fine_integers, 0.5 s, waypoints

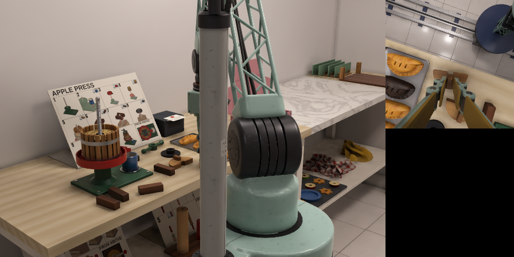R 545 -320 43, 0 0 -100, -27 96 0, 21. Base. Camera -640 832 683, 70 -64 -31, -68 -73 -1
54540,-32008,4319,-4239,31122,-51,2062,0,0,0

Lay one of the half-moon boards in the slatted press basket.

54582,-31981,5478,-4308,31098,-70,0,7,1,0
